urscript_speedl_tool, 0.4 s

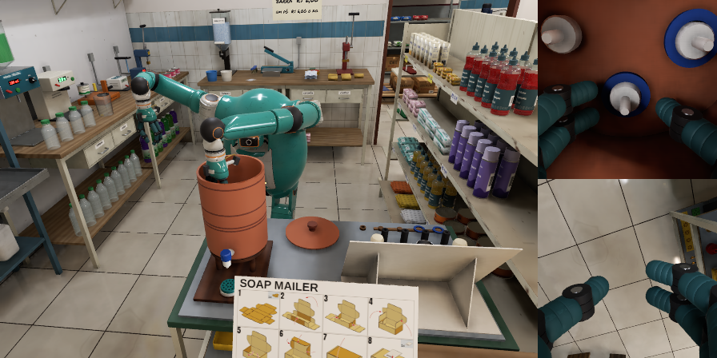R -529 556 1434, 0 100 0, 92 0 -38, 28, tips 0 -23 145, 12 22 146, -12 22 147. L -175 580 956, -1 100 0, 61 1 -79, 44, tips 0 31 145, 12 -30 147, -12 -30 146. Base. Camera 1666, -2 47 88, 100 4 0

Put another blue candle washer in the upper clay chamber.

speedl(in_tool([0.000, 0.000, 0.000, 0.00, 0.00, 0.00]), a=5) # right
rq_move(198) # right
set_thumb([0.000, 0.000, 0.000]) # right
set_index([0.000, 0.000, 0.000]) # right
set_middle([0.000, 0.000, 0.000]) # right
speedl(in_tool([0.019, 0.000, -0.203, -0.09, -0.20, 0.00]), a=5) # left
rq_move(164) # left
set_thumb([0.000, 0.003, 0.000]) # left
set_index([0.000, 0.000, 0.000]) # left
set_middle([0.000, 0.000, 0.000]) # left
set_base([0.000, 0.000, 0.000])
